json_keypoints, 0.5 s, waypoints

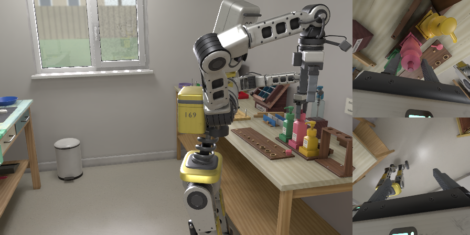R 302 -354 1331, 0 0 -100, 0 -100 0, 110. L 449 454 1040, 0 0 -100, -59 -81 0, 55. Base. Camera 105 -1325 1534, -18 94 -28, 98 18 -1
{"right": {"points": [301.8, -353.9, 1450.6, 301.8, -288.9, 1330.6, 301.7, -418.9, 1330.6]}, "left": {"points": [449.0, 454.1, 1159.9, 426.6, 423.6, 1039.9, 470.8, 484.4, 1039.8]}, "base": [0.0, 0.0, 0.000]}

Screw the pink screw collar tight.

{"right": {"points": [301.8, -353.7, 1450.7, 301.9, -288.7, 1330.7, 301.7, -418.7, 1330.7]}, "left": {"points": [449.2, 453.9, 1160.1, 427.0, 432.5, 1040.2, 470.6, 475.4, 1040.0]}}
